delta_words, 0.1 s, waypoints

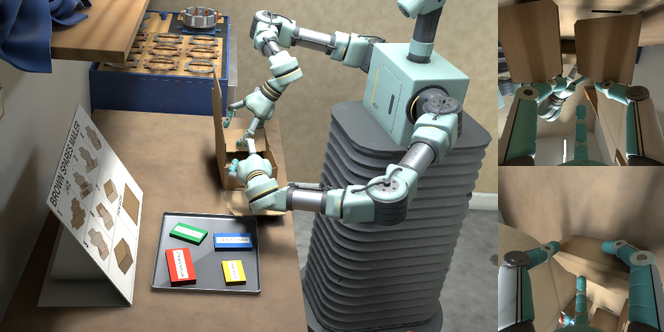R 36 866 1605, -52 85 -6, 80 46 -40, 73, tips 0 -44 147, 38 21 147, -39 24 147. L 61 833 1421, -16 14 98, -83 51 -21, 50, tips 0 33 147, 28 -17 147, -28 -16 147. Base. Camera 1787, 4 52 85, 100 -8 0

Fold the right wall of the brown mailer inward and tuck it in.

R right 3 down 29 away 2 tipnear 6 ccw 4 tipright 13 close 2t500500501i500501500m502500500 L left 1 down 12 tipaway 0 open 10t500506501i509504500m500500500 B500500500
